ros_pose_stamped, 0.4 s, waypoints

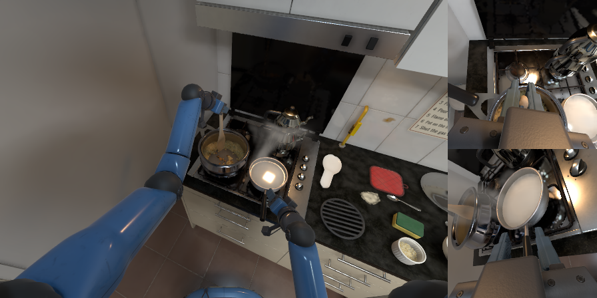R 463 -197 200, 82 8 -57, -32 -76 -56, 42. L 793 1 366, 56 -46 -69, -64 -77 0, 14. Base. Head 0 50. Camera 108 0 911, 64 0 -77, 0 -100 0
right_pose: {position: {x: 0.4634, y: -0.1966, z: 0.2004}, orientation: {x: -0.838, y: 0.289, z: -0.421, w: 0.191}}
right_gripper: {position: 0.0423}
left_pose: {position: {x: 0.7926, y: 0.0011, z: 0.3662}, orientation: {x: 0.865, y: -0.312, z: 0.370, w: 0.134}}
left_gripper: {position: 0.0136}
base: {forward: 0.0000, left: 0.0000, turn_left: 0.000}
head: {pan: 0.001, tilt: 0.872}

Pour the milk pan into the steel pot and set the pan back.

right_pose: {position: {x: 0.4632, y: -0.1967, z: 0.2006}, orientation: {x: -0.838, y: 0.289, z: -0.421, w: 0.191}}
left_pose: {position: {x: 0.7665, y: 0.0444, z: 0.3663}, orientation: {x: 0.865, y: -0.312, z: 0.370, w: 0.133}}
left_gripper: {position: 0.0002}
head: {pan: 0.004, tilt: 0.871}
